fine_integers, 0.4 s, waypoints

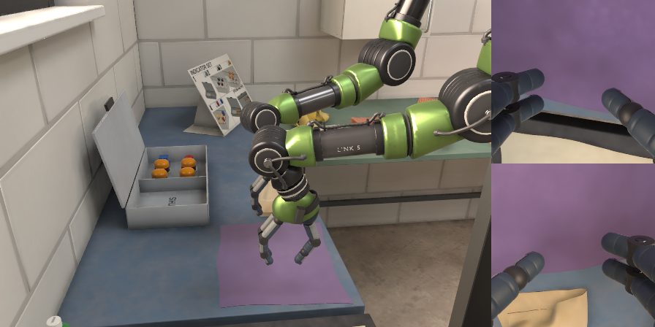R 500 -86 77, 17 0 -98, 98 -2 17, 45, tips 0 -32 145, 12 30 146, -12 30 147. L 501 105 78, 17 0 -99, -99 1 -17, 45, tips 0 32 145, 12 -31 147, -12 -31 147. Base. Camera 630 791 594, -7 -91 -41, -100 8 -1
49990,-8557,7674,21501,21137,1915,4476,0,-3154,14521,1152,3017,14632,-1151,3048,14660,50094,10481,7802,-21184,21463,-1834,4517,0,3164,14533,1151,-3064,14676,-1152,-3063,14669,0,0,0

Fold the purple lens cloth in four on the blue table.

50095,-8067,7694,21479,21137,1887,4460,0,-3120,14516,1151,3025,14625,-1151,3057,14653,50172,10966,7683,-21210,21466,-1856,4566,0,3187,14530,1151,-3089,14618,-1152,-3120,14614,25,62,6
